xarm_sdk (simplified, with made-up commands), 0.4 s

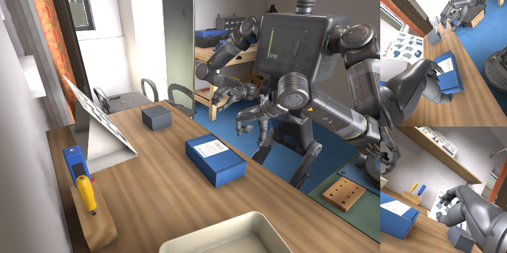R 316 -103 158, 85 5 -52, 52 -3 85, 29, tips 15 25 124, 23 68 125, 6 69 125, -10 40 66, -22 39 60. L 400 148 165, 0 0 -100, -13 99 0, 42, tips 15 -7 124, 15 -85 125, 7 -43 74, -10 -40 66, -21 -39 60. Base. Camera 897 515 553, -50 -70 -51, -82 58 0
right.set_servo_cartesian([316.0, -103.0, 158.2, 121.4, -3.2, 91.7])
right.set_gripper_position(255)
right.move_thumb(15.0, 25.0, 124.5)
right.move_index(23.2, 68.5, 125.3)
right.move_middle(5.9, 69.1, 124.9)
right.move_ring(-10.1, 40.2, 65.9)
right.move_little(-21.6, 38.7, 60.0)
left.set_servo_cartesian([400.2, 147.8, 165.0, -180.0, 0.1, -172.2])
left.set_gripper_position(370)
left.move_thumb(15.4, -7.5, 124.5)
left.move_index(15.1, -85.3, 125.2)
left.move_middle(6.6, -43.3, 73.9)
left.move_ring(-9.6, -40.2, 65.9)
left.move_little(-21.5, -38.9, 59.8)
base.move(0.0, 0.0, 0.0)

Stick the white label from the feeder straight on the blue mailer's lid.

finish()
